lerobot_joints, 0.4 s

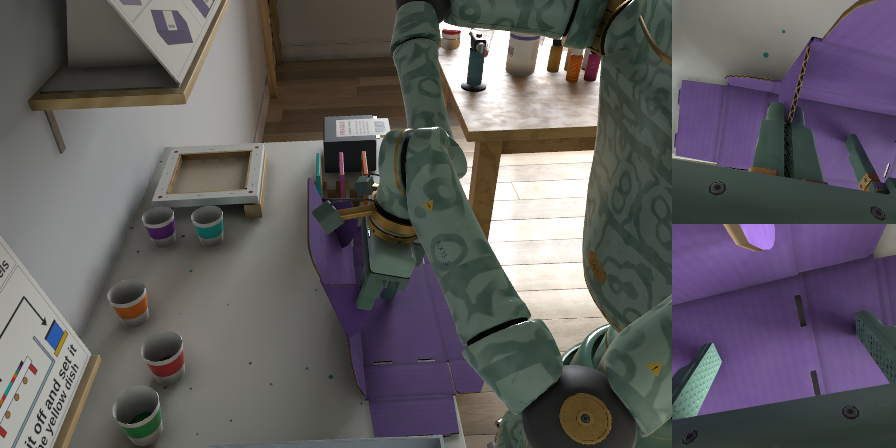R joints 109 17 -127 113 79 -69 126, 467 -74 817, 34 1 -94, 2 -100 0, 110. L joints 68 26 -55 110 106 -140 118, 510 110 930, 27 -4 -96, 0 -100 4, 3. Torso joints 272. Base. Camera 537 652 1456, 1 -80 -60, -100 2 -4
{"right_j1.pos": 108.9, "right_j2.pos": 17.2, "right_j3.pos": -126.9, "right_j4.pos": 113.1, "right_j5.pos": 79.4, "right_j6.pos": -69.2, "right_j7.pos": 126.1, "right_grip.pos": 100, "left_j1.pos": 68.2, "left_j2.pos": 25.7, "left_j3.pos": -54.6, "left_j4.pos": 110.4, "left_j5.pos": 106.2, "left_j6.pos": -139.5, "left_j7.pos": 118.2, "left_grip.pos": 3, "t1.pos": 272.4, "forward.pos": 0.0, "left.pos": 0.0, "turn_left.pos": 0.0}

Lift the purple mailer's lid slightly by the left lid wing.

{"right_j1.pos": 107.8, "right_j2.pos": 17.3, "right_j3.pos": -127.1, "right_j4.pos": 112.2, "right_j5.pos": 78.6, "right_j6.pos": -68.5, "right_j7.pos": 126.2, "right_grip.pos": 100, "left_j1.pos": 67.8, "left_j2.pos": 25.7, "left_j3.pos": -53.9, "left_j4.pos": 110.6, "left_j5.pos": 105.9, "left_j6.pos": -139.1, "left_j7.pos": 117.6, "left_grip.pos": 24, "t1.pos": 271.8, "forward.pos": 0.2, "left.pos": -0.1, "turn_left.pos": 0.0}
